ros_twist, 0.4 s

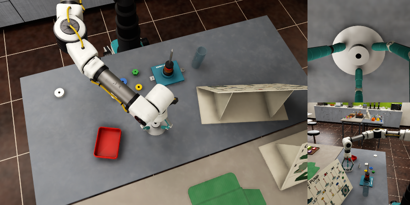R 700 -147 837, 0 0 -100, 92 -39 0, 58, tips 0 -36 199, 30 18 199, -31 18 199. Base. Camera 934 -310 1791, -32 19 -93, 43 90 4

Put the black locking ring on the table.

twist: {linear: {x: 0.001, y: 0.000, z: 0.184}, angular: {x: 0.00, y: 0.00, z: 0.00}}
gripper: {position: 0.057}
thumb: {thumb_x: 0.000, thumb_y: 0.000, thumb_z: 0.000}
index: {index_x: 0.000, index_y: 0.000, index_z: 0.000}
middle: {middle_x: 0.003, middle_y: -0.002, middle_z: 0.000}
cmd_vel: {linear: {x: 0.000, y: 0.000}, angular: {z: 0.000}}
